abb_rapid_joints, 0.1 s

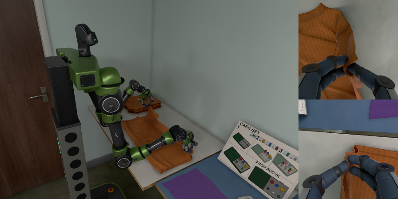R joints 20 2 118 25 -64 152, 569 -336 80, 34 0 -94, -93 -14 -34, 0, tips 0 -6 144, 12 8 144, -12 9 144. L joints -5 9 132 8 -88 168, 542 167 187, 25 0 -97, 91 -33 23, 0, tips 0 6 143, 12 -8 144, -12 -8 144. Torso joints 564. Base. Camera -210 -1059 919, 48 77 -42, 86 -52 3
T_ROB_R: MoveAbsJ [20.0,1.7,117.7,24.9,-64.3,151.7], vmax, fine, tool0;
T_ROB_R: g_MoveTo 0.0;
T_ROB_R: Set_thumb [0.0,-5.5,143.5];
T_ROB_R: Set_index [11.5,8.0,144.1];
T_ROB_R: Set_middle [-11.5,8.6,144.1];
T_ROB_L: MoveAbsJ [-5.0,9.5,132.3,8.3,-88.4,167.6], vmax, fine, tool0;
T_ROB_L: g_MoveTo 0.0;
T_ROB_L: Set_thumb [0.0,6.1,143.1];
T_ROB_L: Set_index [11.5,-8.2,143.8];
T_ROB_L: Set_middle [-11.5,-8.5,144.1];
Set_torso [563.6];
Set_base [0.0,0.0,0.0];

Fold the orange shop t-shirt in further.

T_ROB_R: MoveAbsJ [20.3,-0.1,117.6,26.0,-61.8,150.2], vmax, fine, tool0;
T_ROB_R: Set_thumb [0.0,9.1,136.0];
T_ROB_R: Set_index [11.5,-1.8,139.3];
T_ROB_R: Set_middle [-11.5,-2.3,139.2];
T_ROB_L: MoveAbsJ [-5.2,3.7,134.6,8.3,-84.3,167.3], vmax, fine, tool0;
T_ROB_L: Set_thumb [0.0,-9.3,134.6];
T_ROB_L: Set_index [11.5,2.2,139.4];
T_ROB_L: Set_middle [-11.5,1.7,139.6];
Set_base [0.0,0.1,0.0];
